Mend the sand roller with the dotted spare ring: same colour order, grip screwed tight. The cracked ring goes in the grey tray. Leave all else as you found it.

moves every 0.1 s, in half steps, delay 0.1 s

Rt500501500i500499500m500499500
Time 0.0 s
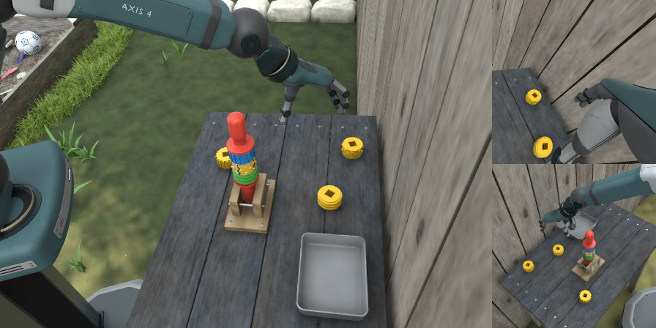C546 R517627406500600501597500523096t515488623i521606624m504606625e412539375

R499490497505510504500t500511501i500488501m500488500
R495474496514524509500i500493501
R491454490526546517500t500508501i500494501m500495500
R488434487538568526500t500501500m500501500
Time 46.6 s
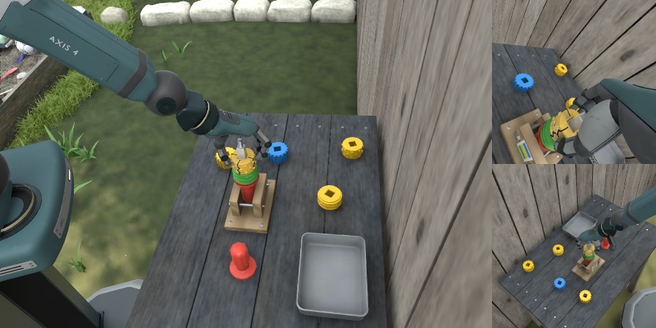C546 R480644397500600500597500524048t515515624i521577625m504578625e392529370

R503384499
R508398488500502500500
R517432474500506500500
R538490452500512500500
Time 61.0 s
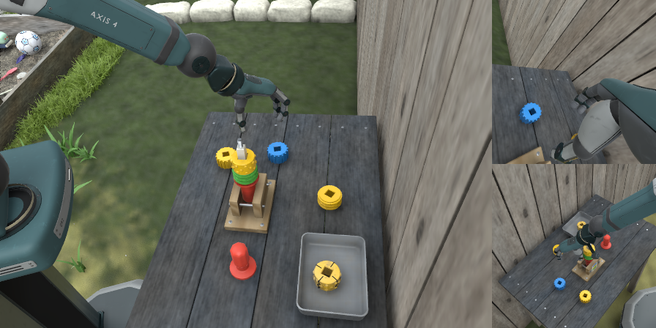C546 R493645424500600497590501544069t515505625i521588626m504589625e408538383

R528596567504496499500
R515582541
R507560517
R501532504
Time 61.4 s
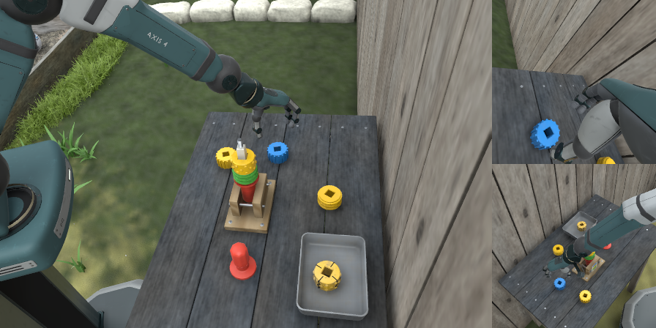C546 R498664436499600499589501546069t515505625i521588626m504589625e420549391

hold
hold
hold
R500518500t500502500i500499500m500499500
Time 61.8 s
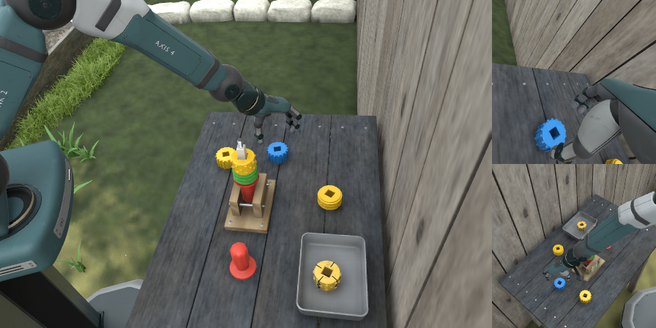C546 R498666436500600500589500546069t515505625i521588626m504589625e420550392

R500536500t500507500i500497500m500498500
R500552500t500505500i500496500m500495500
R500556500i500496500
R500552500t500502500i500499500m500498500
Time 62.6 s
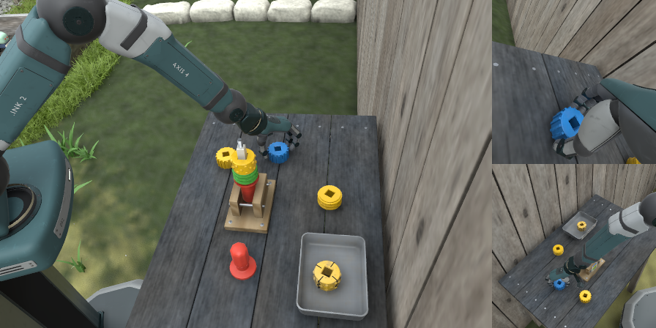C546 R498682436500600500589500546054t515514625i521582626m504584625e427559395

Rt500504500i500495500m500495500
Rt500504500i500495500
Rt500504500m500495500
R500500500t500499500i500499500m500499500
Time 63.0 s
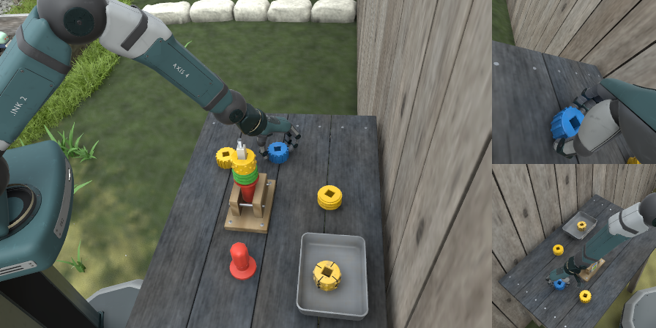C546 R498682436500600500589500546050t515514625i521579626m504580626e427559395

Rt500505499i500497499m500499499
Rt500510499i500494499m500497499
Rt501514498i499492499m500496499
hold
Rt501513498i499491499m500494499
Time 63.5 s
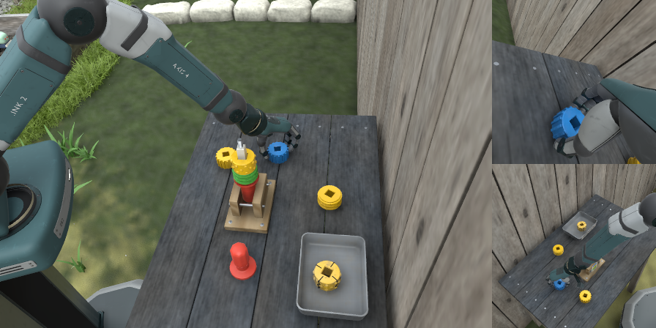C546 R498682436500600500589500546048t515515624i521578625m504579625e427559395

hold
hold
R500476500
R500450500
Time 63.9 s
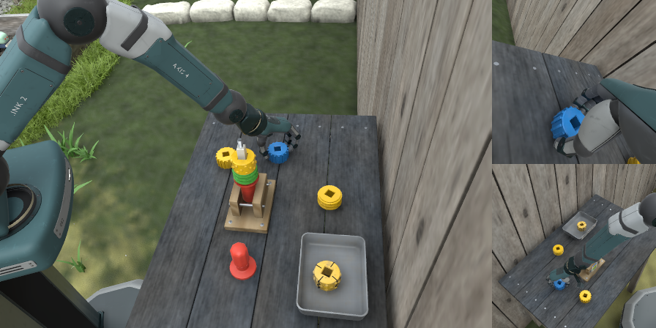C546 R498681436500600500589500546048t515516624i521578625m504579625e427559395

R498416499
R500388500
R499372497
R496370492500502500500
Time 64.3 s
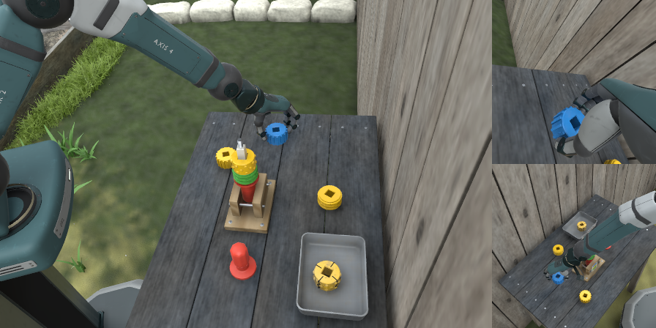C546 R498658436500600500589500546048t515515624i521578625m504579625e416546390

R490374475500504500500
R482382455499506502500
R471398433499510502500
R461416410500514500500
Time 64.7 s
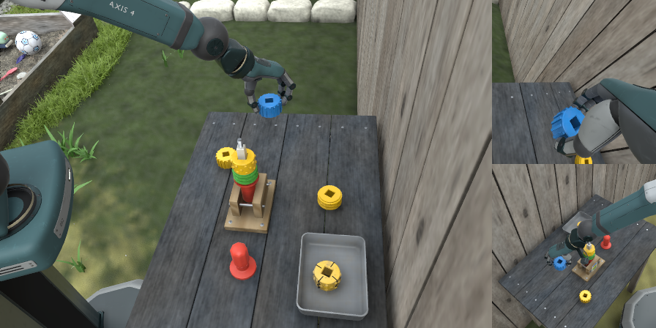C546 R495635429500600500590500543048t515515624i521578625m504579625e405537383

R456438396500516500500
R452454388499518502500
R457468394499518502500
R464478409499516502500
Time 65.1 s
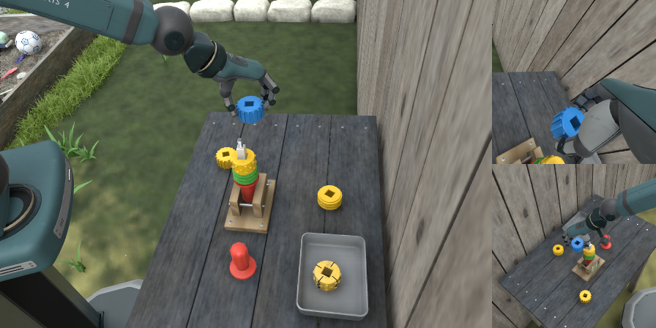C546 R485623408500600501595499532048t515515624i521578625m504579625e388528371

R477500437497512501500
R489518464
R497518484
Rt500513498i500491499m500495499
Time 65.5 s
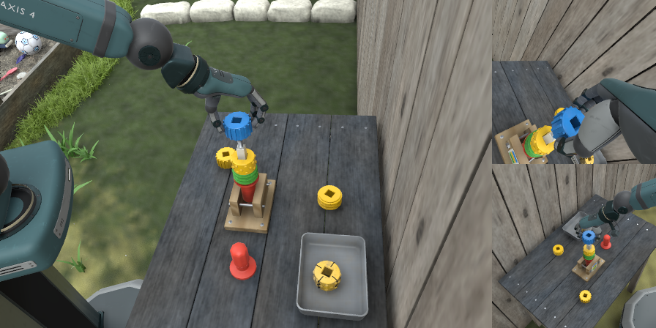C546 R480623397500600500597500525048t515515624i521578625m504579625e379526367

hold
hold
hold
hold
R500518500t500515498i500490499
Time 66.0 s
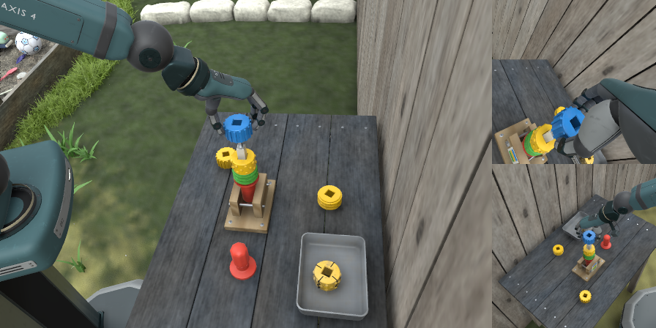C546 R480623397500600500597500525048t515515624i521578625m504579625e380526367

R500536500t500516498m500494499
R500542500
R500536500
R498530499
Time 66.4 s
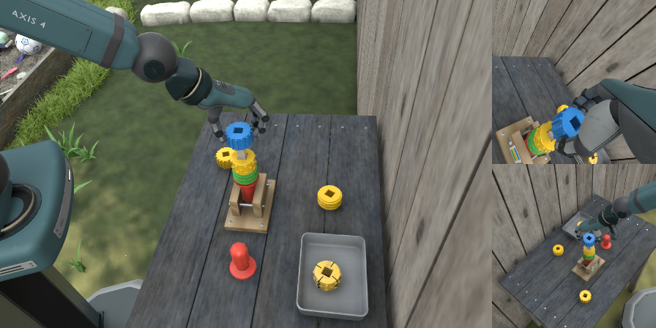C546 R480629397500600500597500525048t514516624i522578626m504579625e383527368

R500522500
R500512500
hold
hold
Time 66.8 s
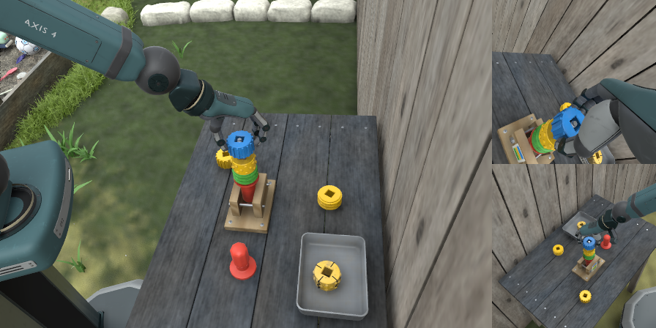C546 R480634397500600500597500525048t514515624i522578626m504579625e386527369

hold
hold
R500510500
R500520500
R500524500t502516497
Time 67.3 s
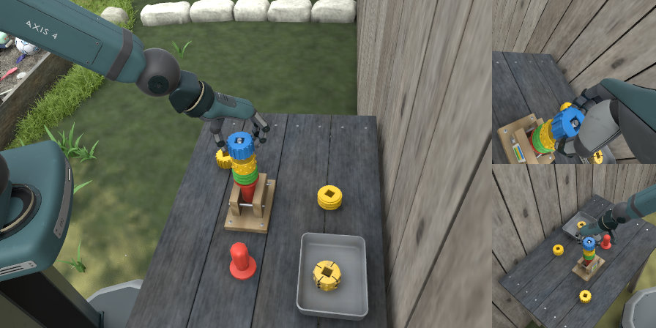C546 R480636397500600500597500525048t514515624i522578626m504579625e386527369

R500520500t501512498i499492499m500496499
R500512500t500504500i500497500m500499500
Rt500499500i500501500m500501500
Rt500497500i500504500m500504500
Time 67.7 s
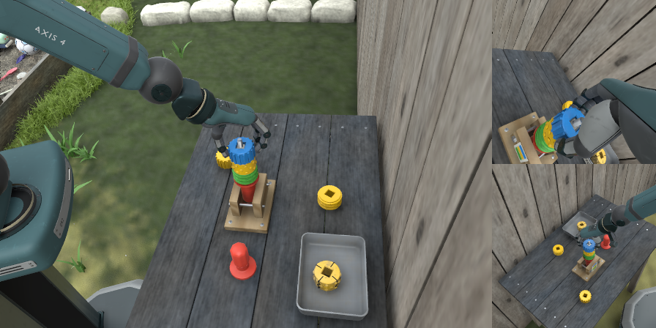C546 R480639397500600500597500525049t515514624i521578626m504579625e389528370

Rt500496500i500505500m500505500
Rt500495500i500506500m500506500
Ri500504500m500503500
Rt500498500i500502500
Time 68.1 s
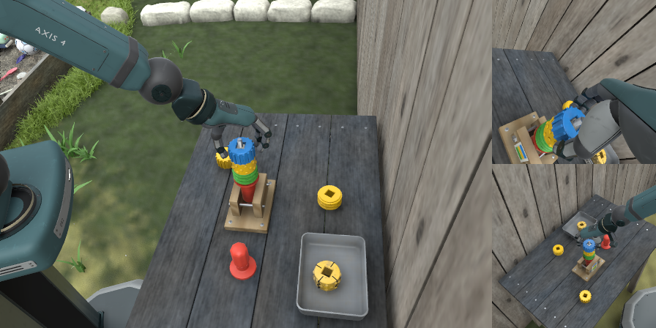C546 R480639397500600500597500525061t515509624i521585626m504585625e389528370

hold
hold
R500478500
R501454498t501499500i500501500m500501500
R498440493
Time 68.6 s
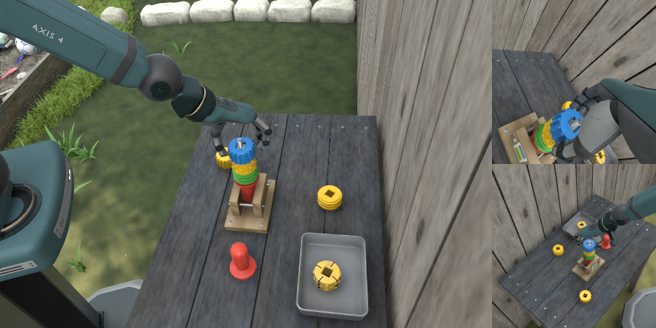C546 R480635397500600500597500525061t515509624i521585626m504585625e386527369

R497444484498500499500
R496472456494502498500
R492504425492506497500
R491522399491510497500
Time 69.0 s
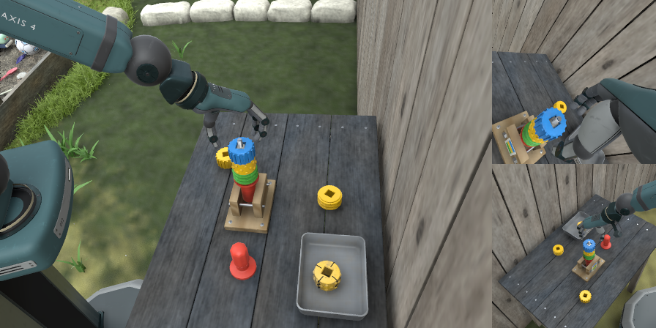C546 R479628390501600497597500524062t515508624i521585626m504586625e380526367

R488532382486510497500
R487544379485510499500
R489560386487512500500
R492580413490510499500
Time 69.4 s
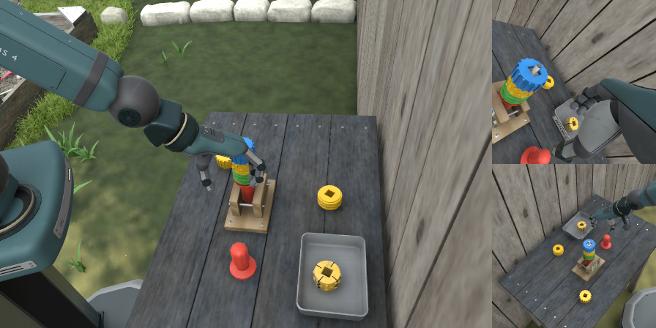C546 R476637364502599488599500515062t515508624i521585626m504586625e382526364

R495590441492506499500
R497580467
R499558485
R498530495
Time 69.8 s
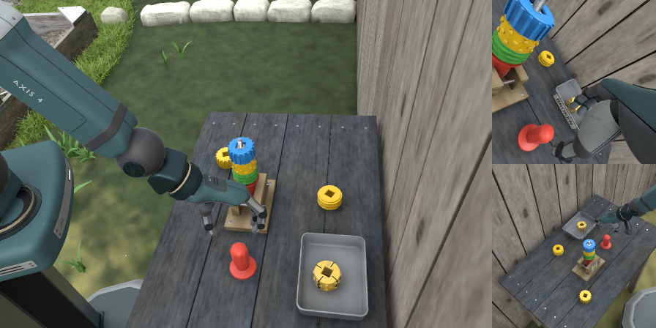C546 R475654357502599484599500513062t515508624i521585626m504586625e395530362

hold
hold
hold
R501522498t500504500i500496500m501496500
